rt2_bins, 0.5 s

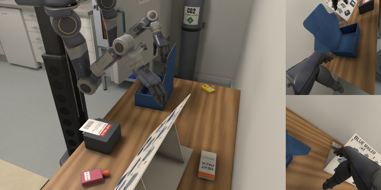R 431 -235 980, 0 0 -100, 95 -30 0, 96, tips 15 -12 123, 21 106 124, 4 106 125, -12 107 122, -28 103 103. L 376 254 936, 0 0 -100, -63 78 0, 96, tips 15 9 124, 21 -102 126, 4 -102 126, -13 -102 122, -28 -101 104. Base. Camera 584 -998 1507, -20 81 -56, 97 23 -1

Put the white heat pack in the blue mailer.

0 125 128 129 128 127 128 0 128 128 128 128 128 128 128 128 128 128 128 128 128 128 128 126 128 129 128 128 128 0 128 128 128 128 128 128 128 128 128 128 128 128 128 128 128 156 136 140
